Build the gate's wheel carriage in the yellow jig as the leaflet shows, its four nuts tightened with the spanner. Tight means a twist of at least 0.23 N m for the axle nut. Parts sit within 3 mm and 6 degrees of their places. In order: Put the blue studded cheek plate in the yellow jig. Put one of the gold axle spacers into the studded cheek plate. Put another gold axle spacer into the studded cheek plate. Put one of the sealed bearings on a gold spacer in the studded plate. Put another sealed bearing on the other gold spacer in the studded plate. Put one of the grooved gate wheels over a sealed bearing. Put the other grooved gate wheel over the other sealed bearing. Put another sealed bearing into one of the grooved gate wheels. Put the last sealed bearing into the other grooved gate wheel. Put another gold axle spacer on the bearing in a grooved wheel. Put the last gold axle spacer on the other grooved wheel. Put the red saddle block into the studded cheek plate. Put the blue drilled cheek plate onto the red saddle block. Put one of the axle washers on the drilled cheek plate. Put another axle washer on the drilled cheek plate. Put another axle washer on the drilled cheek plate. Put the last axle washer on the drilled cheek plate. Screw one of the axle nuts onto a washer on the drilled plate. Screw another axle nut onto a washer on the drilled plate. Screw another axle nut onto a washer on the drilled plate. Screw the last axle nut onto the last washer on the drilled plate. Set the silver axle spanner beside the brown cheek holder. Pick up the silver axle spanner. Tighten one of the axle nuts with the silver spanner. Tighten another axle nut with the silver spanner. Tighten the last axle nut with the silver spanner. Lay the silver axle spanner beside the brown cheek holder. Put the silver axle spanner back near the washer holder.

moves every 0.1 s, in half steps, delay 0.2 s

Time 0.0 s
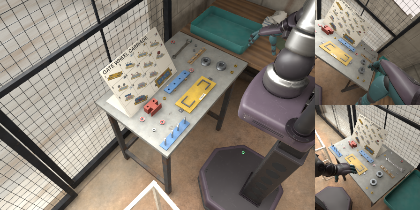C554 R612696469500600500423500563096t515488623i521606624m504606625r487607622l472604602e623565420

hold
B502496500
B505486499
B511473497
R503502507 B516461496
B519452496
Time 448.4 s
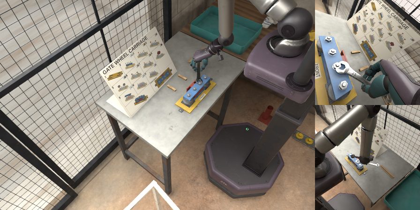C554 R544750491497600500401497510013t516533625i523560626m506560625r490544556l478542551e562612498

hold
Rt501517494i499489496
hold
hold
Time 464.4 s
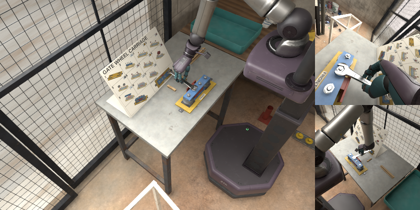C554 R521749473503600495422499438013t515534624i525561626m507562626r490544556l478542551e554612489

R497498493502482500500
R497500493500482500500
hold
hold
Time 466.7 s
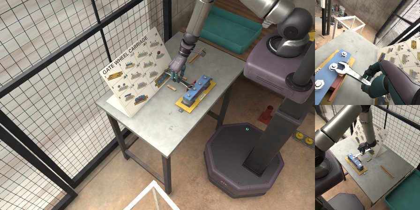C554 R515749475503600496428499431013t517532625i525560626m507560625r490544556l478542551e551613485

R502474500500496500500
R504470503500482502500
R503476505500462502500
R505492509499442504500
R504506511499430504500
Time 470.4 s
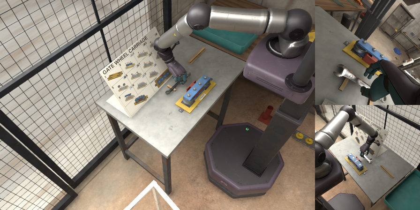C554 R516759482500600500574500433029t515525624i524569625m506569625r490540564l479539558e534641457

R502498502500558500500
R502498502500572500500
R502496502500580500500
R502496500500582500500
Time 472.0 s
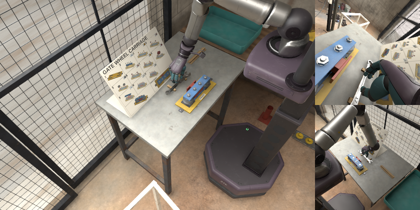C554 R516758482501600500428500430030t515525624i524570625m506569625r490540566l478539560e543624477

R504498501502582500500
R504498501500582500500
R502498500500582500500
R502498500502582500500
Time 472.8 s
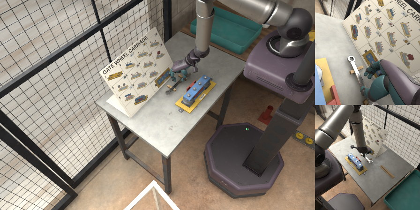C554 R516758482501600499402501521030t515525624i524570625m506569625r490540566l478539560e541619469

R500498500502562502500
R500498500502536502500
hold
R502498502500504500500
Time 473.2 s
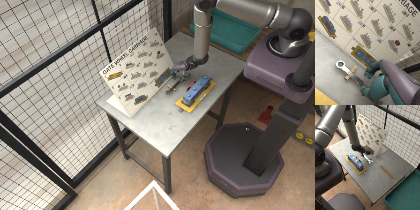C554 R516758482501600499419501558030t515525624i524570625m506569625r490540566l478539560e537619454

hold
hold
R502514498500502500500e493518485
R502526498502504500500e489532482
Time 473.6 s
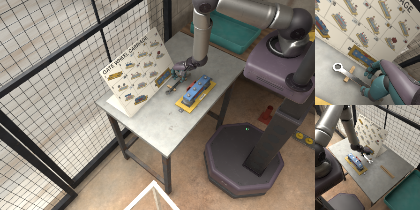C554 R516758482500600499425501567030t515525624i524570625m506569625r490540566l478539560e537619452

R502530498e490536490
R502524500e494528501
R502518502e496520501
R504514501e496518499
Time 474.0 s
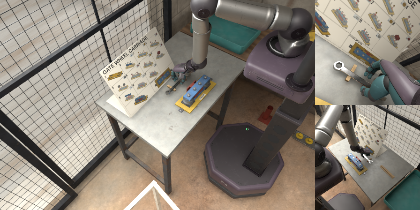C554 R516762482500600500427500568030t515525624i524570625m506569625r490540566l478539560e535623450

R502508500e497512495
hold
R502500500
hold
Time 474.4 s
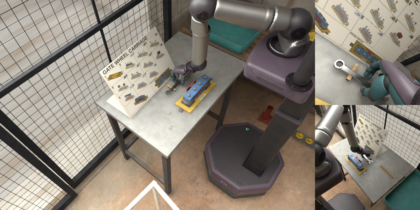C554 R516764482500600500427500568030t515525624i524570625m506569625r490540566l478539560e535626450

Rt500504500i500495500m500495500
hold
Ri500495500m500495500
Rt499503500i500495500m500495500
Rt499503500i500495500m500495500
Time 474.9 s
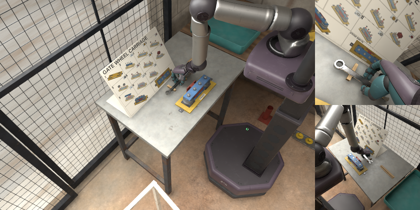C554 R516764482500600500427500568022t516528624i524565625m506565625r490540566l478539560e535626450

Rt500503500i500495500m500495500
Rt500504500i500495500m500497500
Rt500502499i500499499
Rt501509497i499497498m500496498r500501498l500501498
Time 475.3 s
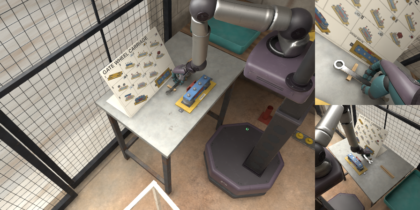C554 R516764482500600500427500568016t515530624i524560626m506561626r490540566l478539560e535626450

Rt502516495i498494497m499493496r500500497l501500497
Rt502517495i498493498m499492496r500500497l501501497
Ri499492498r500500497l501501497
Rt501515495r500500497
Rr500500497l500500498
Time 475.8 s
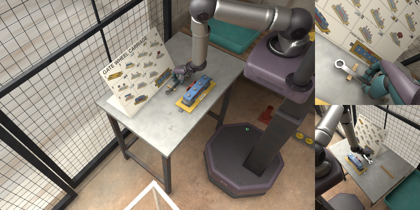C554 R516764482500600500427500568013t515532624i523560625m506560625r490540564l479539557e535626450

Rr500500497l500500498
hold
Rr500501497l500501498
hold
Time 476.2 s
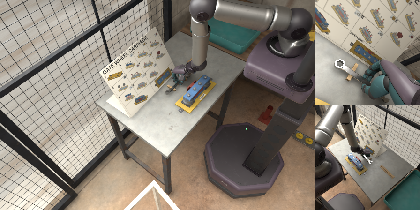C554 R516764482500600500427500568013t515532624i524560625m506560625r490540560l479540554e535626450

hold
R507478507r500501499l500501499
R513460518
R530458552500496500500
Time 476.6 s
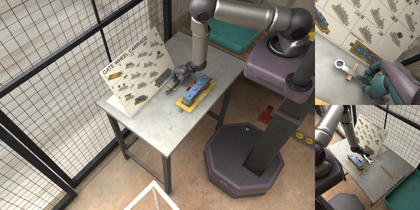C554 R516764482500600500427500568013t515532624i524560625m506560625r490541557l478541552e535626450

R546472585r499501499
R558486609500494500500
R565492619498494502500
R567494621500492502500
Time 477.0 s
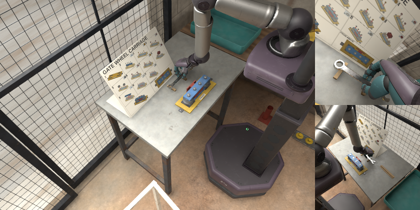C554 R520759489501600501426500567013t515532624i524560625m506560625r490542557l478542551e537621457

R567494621500492502500
R565494619500492500500e560504610
R565494621500494500500
R556494623500494500500
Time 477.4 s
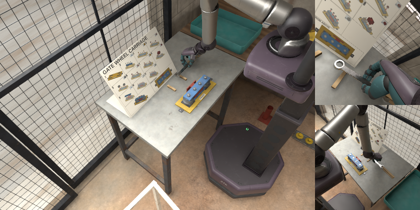C554 R530758510500600500423500564013t515532624i524560625m506560625r490542556l478542551e545620480

R543496627500494500500
R515496628500494500500
R485496625
R451496617
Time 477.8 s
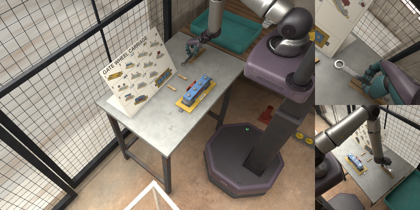C554 R539757531500600500420500561013t515532624i524560625m506560625r490542556l478542551e557620498

R431500604
R434520580e528552535
R450540552e512566524
R473546526e502562514
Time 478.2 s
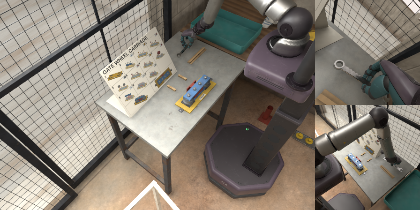C554 R533758552500600499419501559013t515532624i524560625m506560625r490542556l478542551e568624509

R488536510t500515495m500493497r500501499e495546505
R498520502
hold
hold
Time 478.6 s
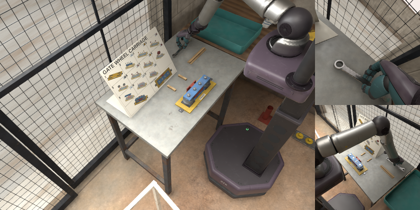C554 R527765559501600500419501559013t515532624i524559625m506560625r490543556l478542551e570633512

hold
hold
hold
R501498496
hold
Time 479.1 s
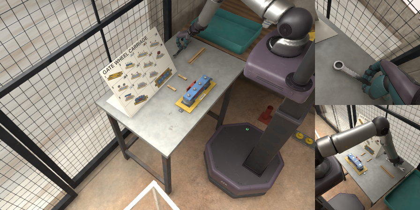C554 R527766559500600500419500559013t514532624i524559625m506560625r490543556l478542551e569635512

hold
hold
R500496498500498500500t501511497i499494498m500494498
R500492498t500504499i500498499m500498499
R505468495t500499500i500501500m500501500
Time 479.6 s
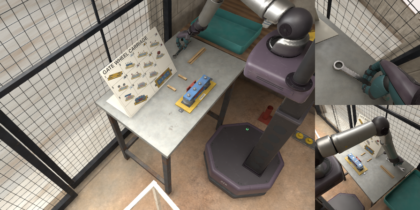C554 R526766559500600500419500559013t514532624i524559625m506560625r490543556l478542551e569635512

R512440488t500497500i500504500m500503500
R533416473t500495500i500505500m500505500
R552410454t501486500i500516500m500516500r500498504l501498502
R560418447t501488500m500514499r500499504l500499503
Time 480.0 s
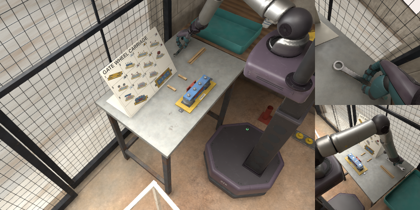C554 R527762558500600500419500559016t514530624i524561625m507562626r490543556l478542551e570630511

R553430452r500498507l501498506
R536456470m500502500
R519478485r500500504l500500503
Rr500500502l500500502
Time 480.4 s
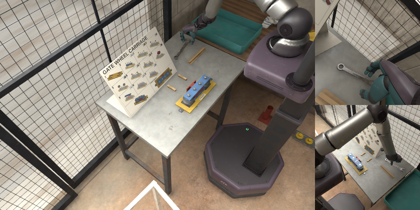C554 R535749551500600500419500559042t515518624i524575625m507576625r490541559l478540554e570614506

Rr500500502l500500502
hold
Rr500500501
hold
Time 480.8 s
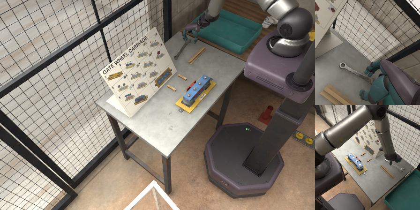C554 R538745549500600500419500559045t515517624i524577625m507577625r490541565l478539559e571611506

hold
hold
hold
hold
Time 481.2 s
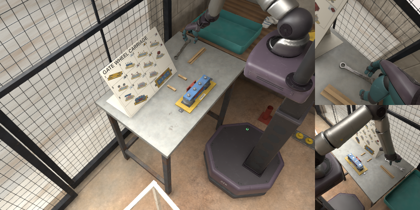C554 R538745549500600500419500559045t515517624i524577625m507576625r490541565l478539559e571611506

hold
hold
hold
hold
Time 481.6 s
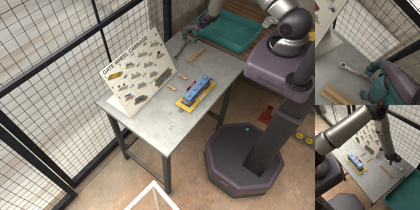C554 R538745549500600500419500559045t515517624i524577625m507576625r490541565l478539559e571611506

done
